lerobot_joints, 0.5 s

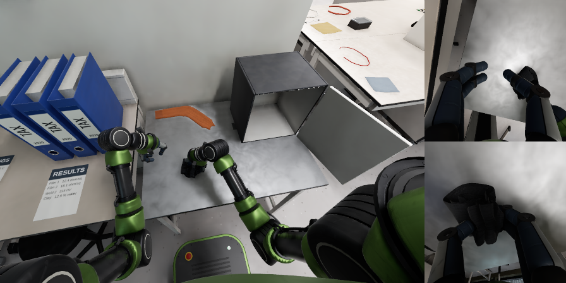R joints -21 1 110 29 -75 141, 476 -2 842, 5 9 -99, -48 -87 -10, 6, tips 0 -23 143, 12 1 145, -12 0 146. L joints 2 8 120 40 -102 120, 523 168 943, 17 0 -99, 30 -95 5, 27, tips 0 22 145, 12 -21 147, -12 -21 146. Torso joints 600. Base. Head -10 55. Camera 103 -12 1595, 56 -10 -82, -17 -98 0
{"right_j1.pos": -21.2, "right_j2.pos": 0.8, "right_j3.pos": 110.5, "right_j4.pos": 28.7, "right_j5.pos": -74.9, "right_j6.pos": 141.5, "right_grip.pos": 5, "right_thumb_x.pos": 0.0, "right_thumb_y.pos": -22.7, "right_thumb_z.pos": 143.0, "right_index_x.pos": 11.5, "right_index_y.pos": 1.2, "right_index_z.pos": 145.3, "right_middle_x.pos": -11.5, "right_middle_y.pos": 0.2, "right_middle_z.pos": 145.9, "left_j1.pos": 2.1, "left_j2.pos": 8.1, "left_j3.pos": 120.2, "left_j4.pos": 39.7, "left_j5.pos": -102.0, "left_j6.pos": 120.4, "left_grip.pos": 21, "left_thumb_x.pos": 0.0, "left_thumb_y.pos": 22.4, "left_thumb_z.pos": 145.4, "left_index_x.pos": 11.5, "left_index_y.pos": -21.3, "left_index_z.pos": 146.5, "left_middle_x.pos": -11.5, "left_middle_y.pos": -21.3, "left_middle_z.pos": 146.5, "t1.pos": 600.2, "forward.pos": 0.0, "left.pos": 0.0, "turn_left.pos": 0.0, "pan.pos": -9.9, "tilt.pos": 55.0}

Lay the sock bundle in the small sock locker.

{"right_j1.pos": -16.5, "right_j2.pos": -0.2, "right_j3.pos": 119.8, "right_j4.pos": 28.9, "right_j5.pos": -81.4, "right_j6.pos": 143.0, "right_grip.pos": 0, "right_thumb_x.pos": 0.0, "right_thumb_y.pos": 8.0, "right_thumb_z.pos": 128.3, "right_index_x.pos": 11.5, "right_index_y.pos": -21.5, "right_index_z.pos": 131.5, "right_middle_x.pos": -11.5, "right_middle_y.pos": -23.8, "right_middle_z.pos": 130.9, "left_j1.pos": 2.1, "left_j2.pos": 8.1, "left_j3.pos": 120.4, "left_j4.pos": 39.7, "left_j5.pos": -102.1, "left_j6.pos": 120.5, "left_grip.pos": 21, "left_thumb_x.pos": 0.0, "left_thumb_y.pos": 22.2, "left_thumb_z.pos": 145.3, "left_index_x.pos": 11.5, "left_index_y.pos": -21.1, "left_index_z.pos": 146.6, "left_middle_x.pos": -11.5, "left_middle_y.pos": -21.7, "left_middle_z.pos": 146.9, "t1.pos": 600.1, "forward.pos": 0.0, "left.pos": 0.0, "turn_left.pos": 0.0, "pan.pos": -9.9, "tilt.pos": 55.0}
